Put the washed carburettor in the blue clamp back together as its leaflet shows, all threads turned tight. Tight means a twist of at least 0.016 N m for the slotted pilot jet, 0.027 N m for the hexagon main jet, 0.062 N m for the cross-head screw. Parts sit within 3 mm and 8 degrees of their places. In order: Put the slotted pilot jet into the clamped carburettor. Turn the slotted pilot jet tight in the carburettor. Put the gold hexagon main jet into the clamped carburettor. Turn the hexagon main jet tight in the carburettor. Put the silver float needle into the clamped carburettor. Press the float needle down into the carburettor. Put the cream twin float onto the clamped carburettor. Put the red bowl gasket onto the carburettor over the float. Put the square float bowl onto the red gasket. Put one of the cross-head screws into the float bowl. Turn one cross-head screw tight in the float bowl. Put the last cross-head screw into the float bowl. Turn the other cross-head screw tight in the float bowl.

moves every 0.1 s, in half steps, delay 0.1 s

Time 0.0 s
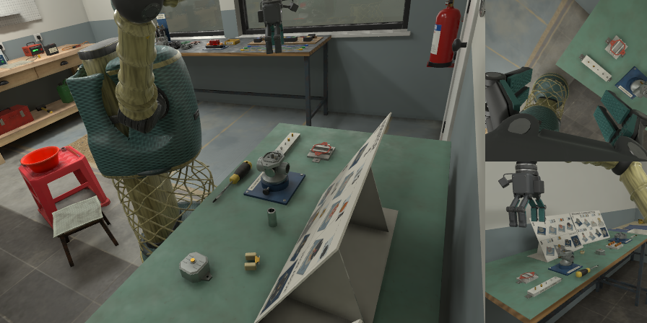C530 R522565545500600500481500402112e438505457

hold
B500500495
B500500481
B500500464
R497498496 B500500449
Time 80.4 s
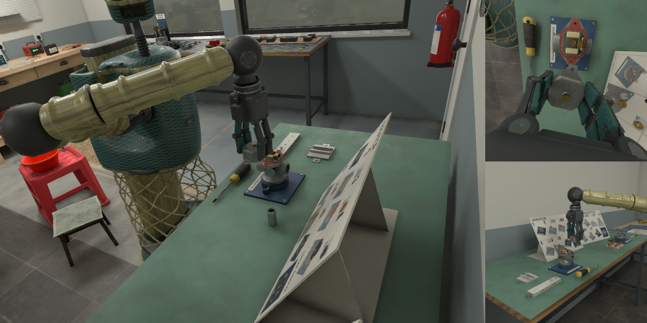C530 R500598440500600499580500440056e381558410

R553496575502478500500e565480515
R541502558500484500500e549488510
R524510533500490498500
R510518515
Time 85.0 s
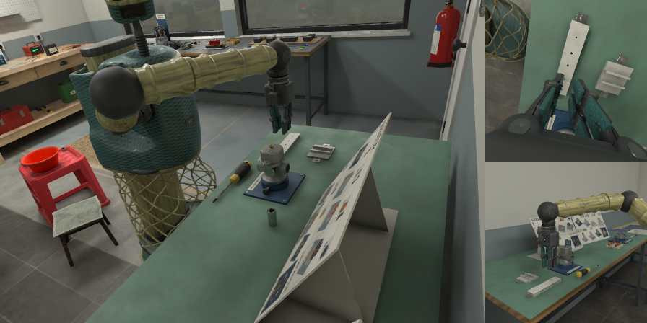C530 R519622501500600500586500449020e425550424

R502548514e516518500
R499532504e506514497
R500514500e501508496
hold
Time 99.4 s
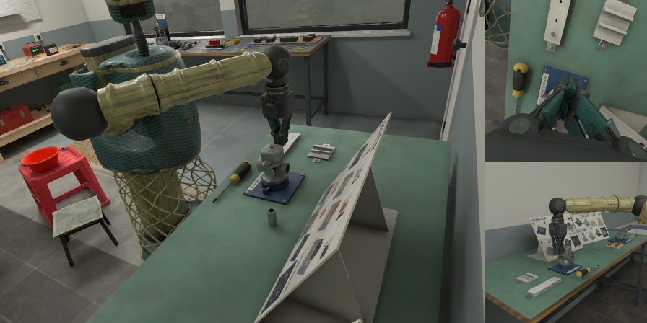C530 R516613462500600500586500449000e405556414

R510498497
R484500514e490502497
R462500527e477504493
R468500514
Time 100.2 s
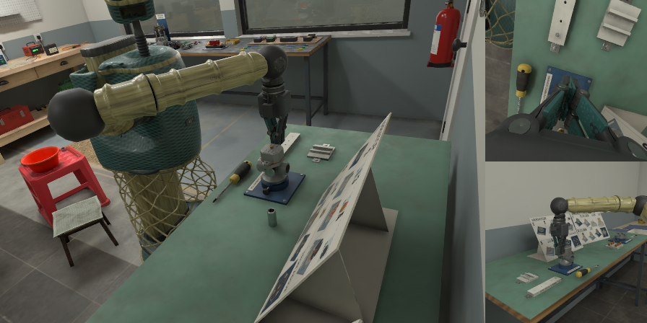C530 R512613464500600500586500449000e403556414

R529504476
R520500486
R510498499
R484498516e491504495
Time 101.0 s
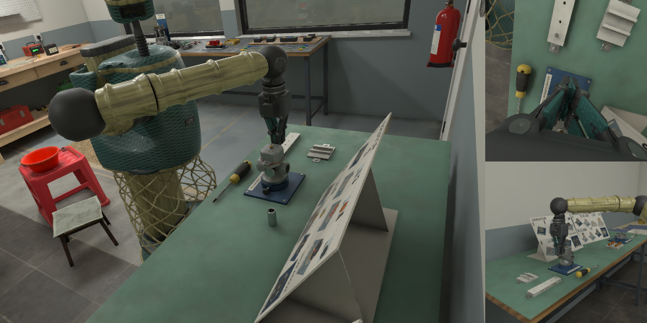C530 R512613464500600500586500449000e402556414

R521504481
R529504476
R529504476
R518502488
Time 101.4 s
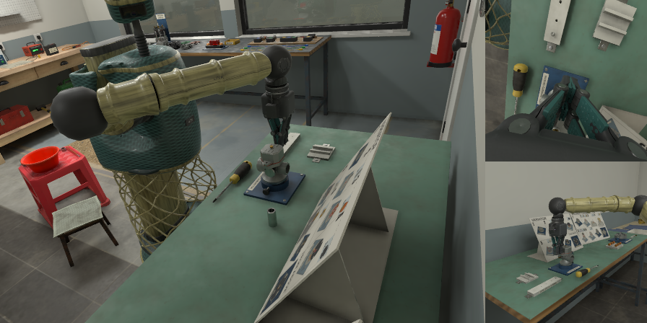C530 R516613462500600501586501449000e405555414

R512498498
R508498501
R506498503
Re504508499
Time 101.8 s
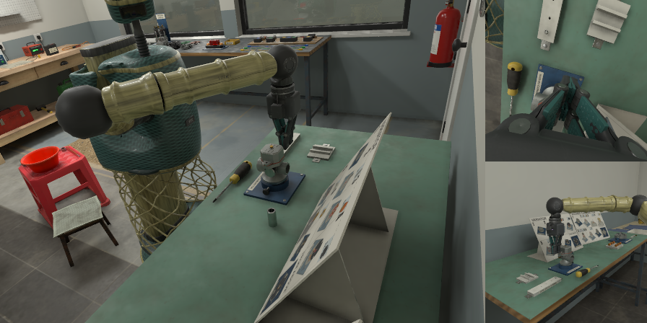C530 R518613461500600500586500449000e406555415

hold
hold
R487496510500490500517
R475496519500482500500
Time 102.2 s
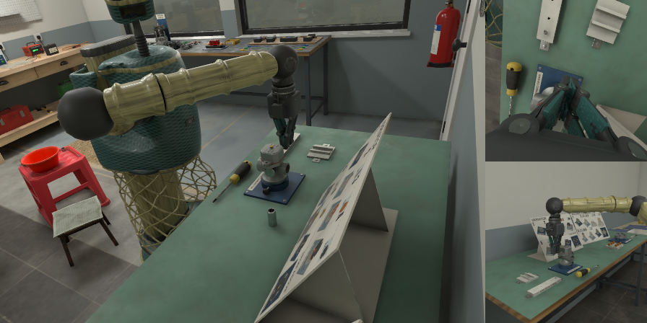C530 R518613462500600500586500450000e406556415

R476496513500478500500
R486498502500478500500
R489500494500478500500
R489500489500480500500
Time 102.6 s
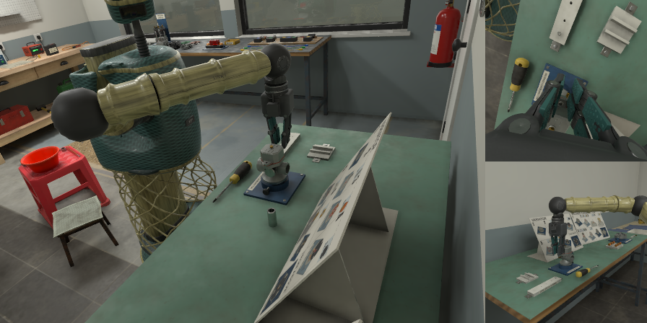C530 R513612463500600500594500467017e402556414

R493502489500488500500
R499504496
hold
R502502502500500500483
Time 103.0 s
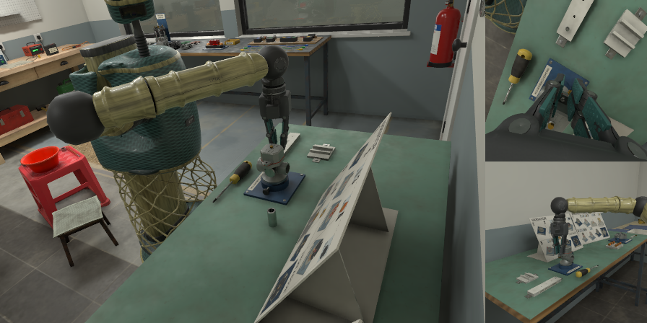C530 R512612462500600500596500472017e401557413

hold
hold
hold
R500502500502504500500
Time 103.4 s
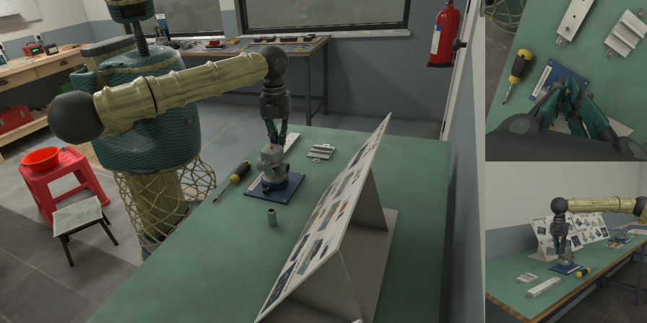C530 R512612462500600499596500472008e401557413

R502506500502514500500e502506498
R504510499500528500500
R506512499500534500500
R506512499500534500500
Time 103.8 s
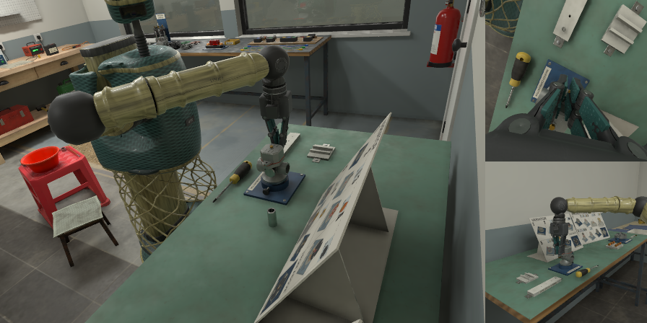C530 R513612462500600499591500459008e402556414

R506510497502534500500e502502500
R506510497502536500500e502506498
R504510497502536500500
R504510497500532500500
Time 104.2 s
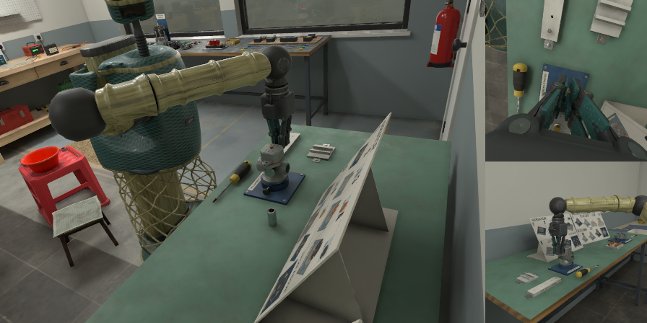C530 R514613461500600500578500438007e403555414

R502506498500522500500
R502502498
R500502500
hold
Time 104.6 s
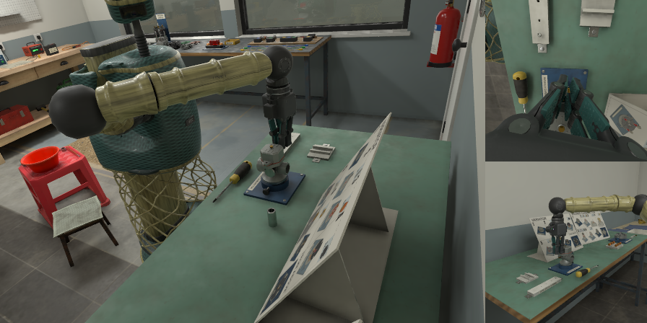C530 R515613461500600499570500429007e403554414

hold
R500502500502500500510
hold
hold
R500502500500500500500
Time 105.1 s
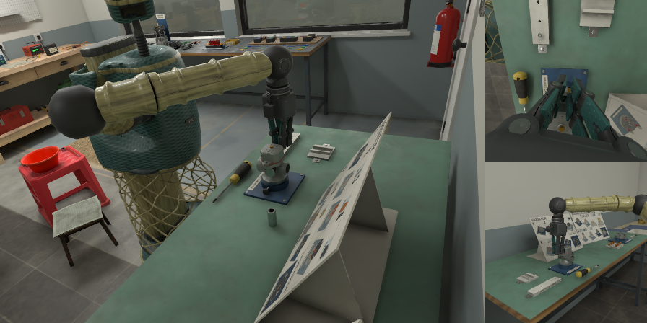C530 R515612461500600500570500429017e402554414

hold
hold
R497500504500472500500
R493498507500444500500e497514494
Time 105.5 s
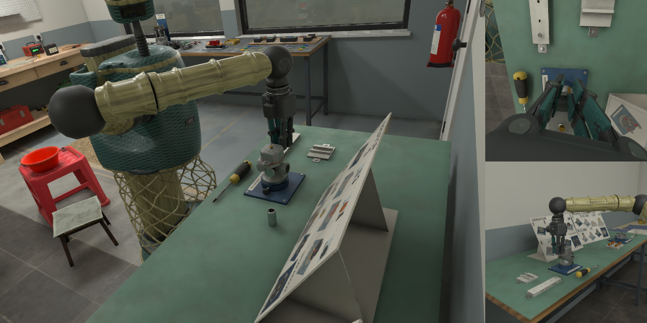C530 R514612461500600500572500431017e402554414

R489498509500434500500e495520491
R489500507500438500500e495516493
R494502503500462500500
R500502502500486500483
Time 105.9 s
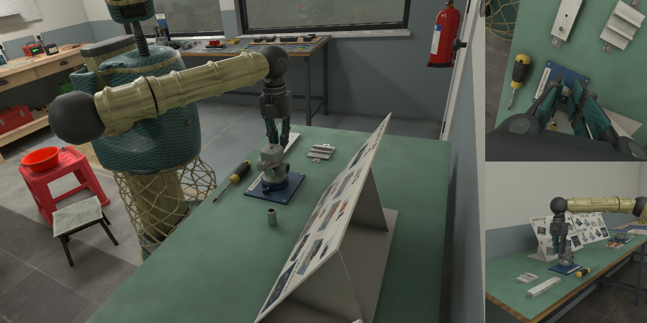C530 R512612462500600500595500469018e401558413

hold
R500502500
hold
R500502500500504500500
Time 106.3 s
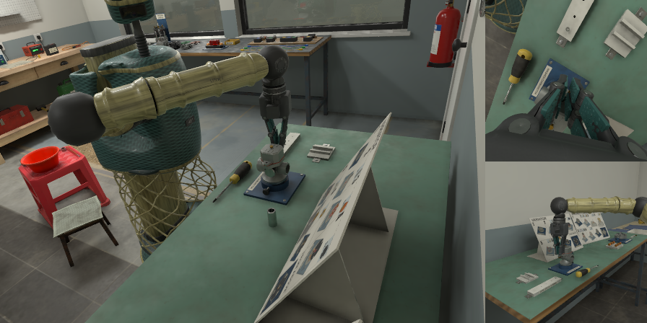C530 R512612462500600500596500472007e401558413

R502506498500514500500
R504510499500526500500
R506510497502534500500
R506510497502536500500e504502501
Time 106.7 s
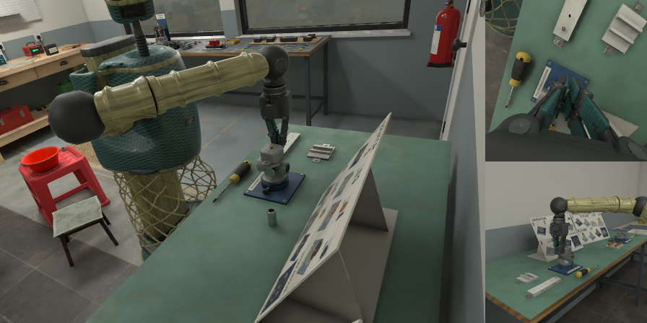C530 R513613462500600500590500457007e402556414

R506510497500536500500e502504498
R506510497500534500500
R504510497502534500500
R504510497502532498500
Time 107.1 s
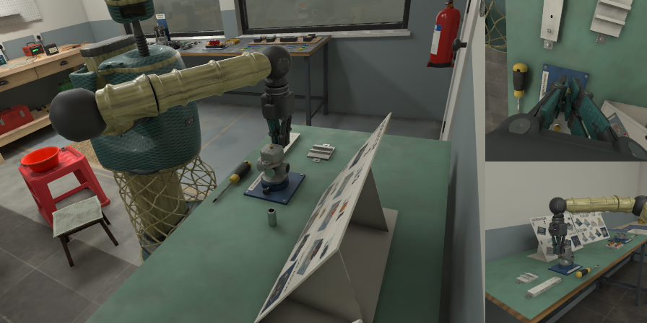C530 R514613461499600500579500438008e403555414

R503506496500522500500
R500502498
R500502500
hold
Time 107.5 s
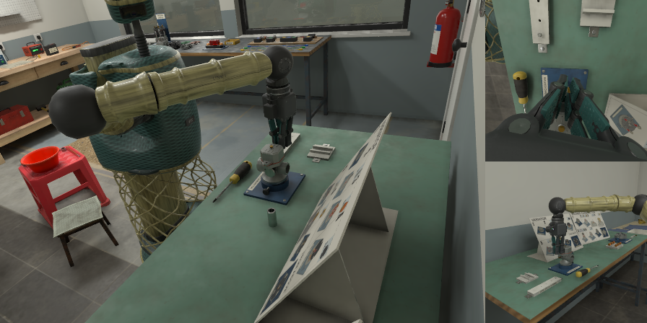C530 R515613461500600500570500429007e403554414

hold
R500502500500500500510
hold
hold
hold
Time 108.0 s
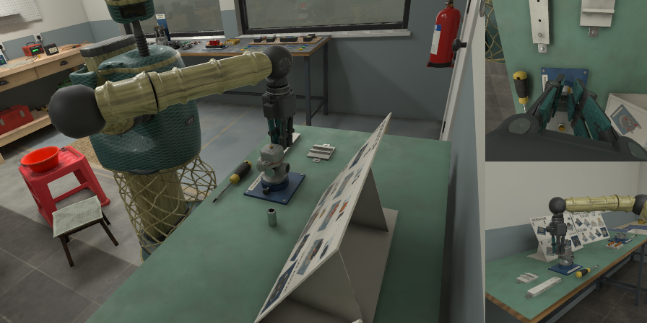C530 R515612460500600499570500429017e403554414

hold
hold
R497500504502472500500e497510496
R493498507502444500500
R489498509500434500500e493518491
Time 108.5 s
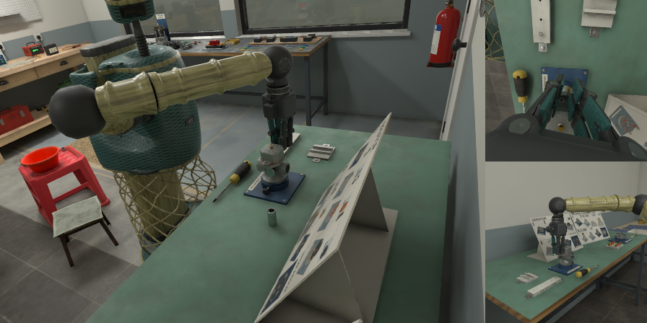C530 R514612461500600500580500439017e402555414

R489498507500438500500
R494502503500462500500
R498504502500486500483
hold
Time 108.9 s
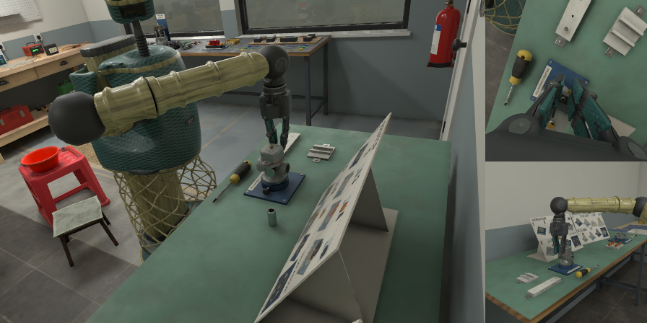C530 R512612462500600500596500472017e401557413

hold
hold
R502502500500504500500
R504506501500516500500
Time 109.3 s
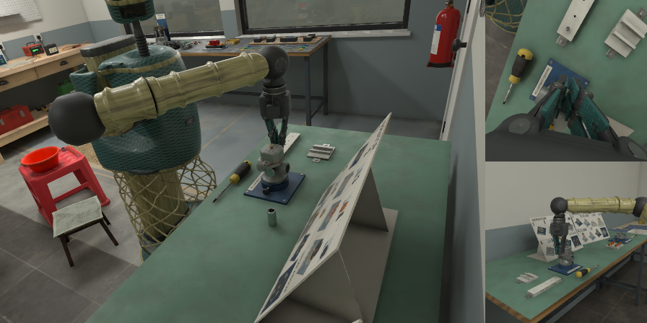C530 R512612462500600500596500472007e402557413

R506510499500528500500
R506510499502534500500
R506510497502536498500e500506498
R506510497502536498500
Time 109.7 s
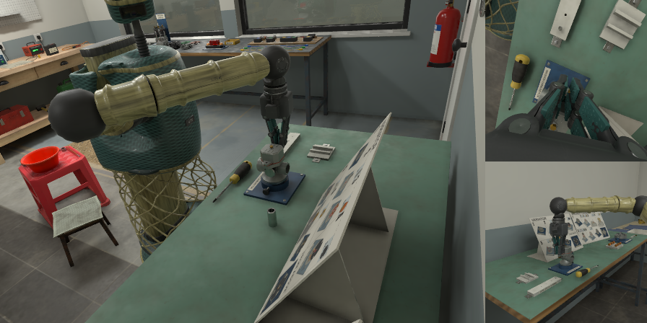C530 R513613461499600500589500454007e402556414

R506510497500536500500
R506510497500536500500
R504510497502534500500
R503506496502522500500
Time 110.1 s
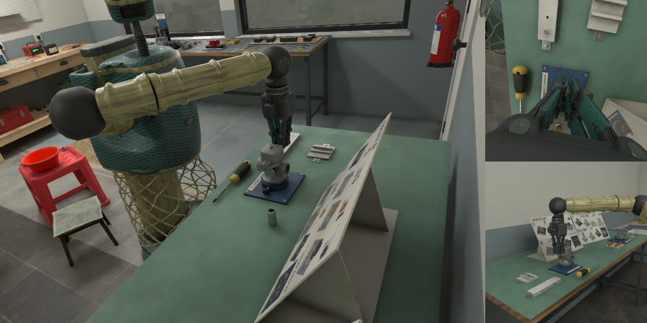C530 R514613461500600499575500433007e403554414

R502502498
hold
R500502500
hold
hold
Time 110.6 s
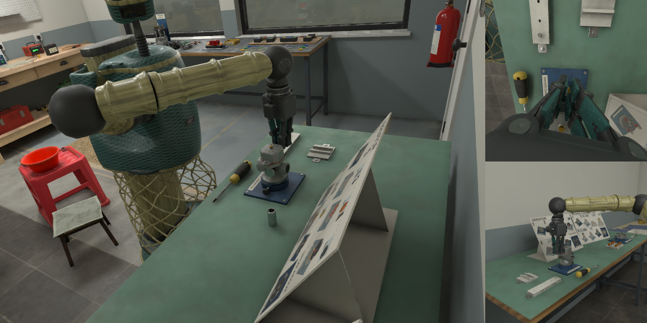C530 R515613461499600500570500429008e403554415

R500502500500500500510
R500502500500500500509
hold
hold
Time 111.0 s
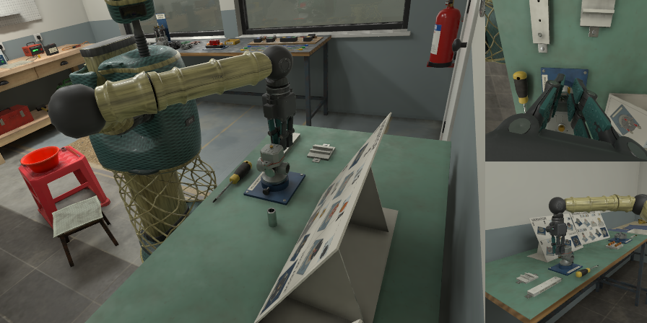C530 R515612460500600500571500429017e402554415

hold
hold
R497500504500474500500e497514494
R493498507500446500500
R489498507502434500500
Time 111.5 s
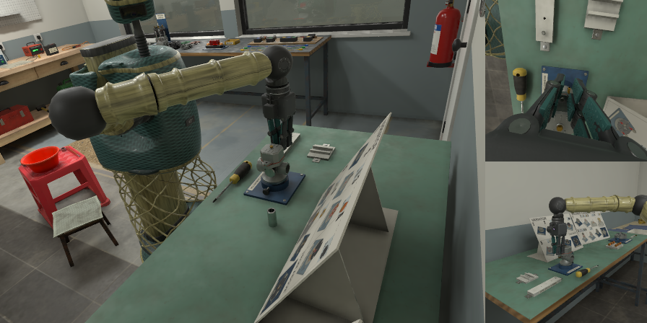C530 R514612461500600500583500444017e402556414

R489498507502438500500e493518491
R494502503500460500500e495514493
R498504500500486500483
R500502502
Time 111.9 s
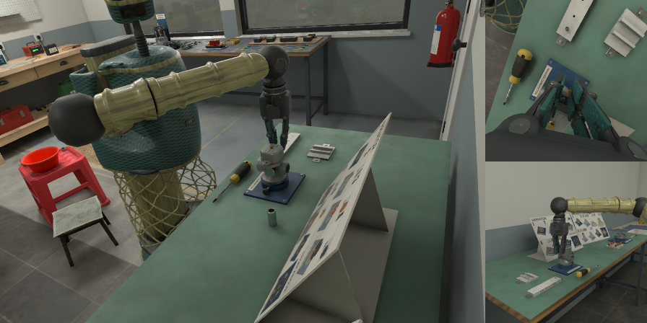C530 R512612462500600500596500472015e401558413

hold
hold
R502502500500504500500
R504506501500514500500
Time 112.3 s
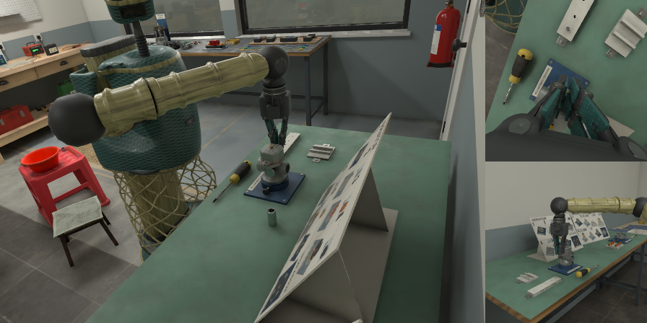C530 R512612462500600500596500471008e401558413

R506510499500526500500
R506510499500534500500
R506510499500536498500e502502500
R506510497502536498500
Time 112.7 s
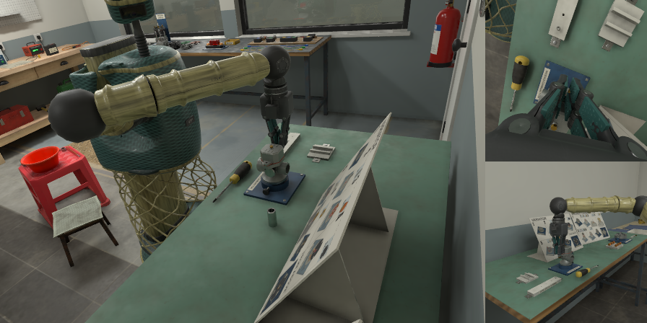C530 R513613461500600499587500451007e402556414

R506510497502536500500
R506510497502536500500
R504510497502534500500
R503506496502522500500
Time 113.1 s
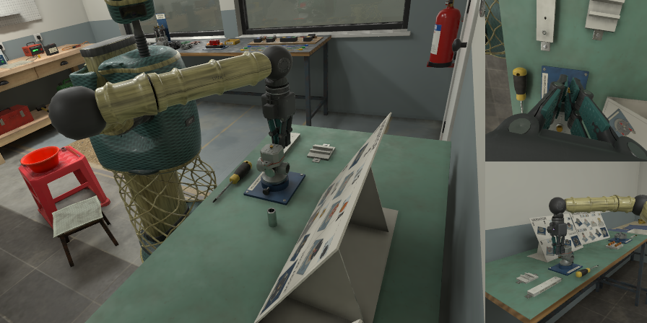C530 R514613461500600500573500431007e402555414

R502502498
hold
hold
R500502500500500500510
R500502500500500500509
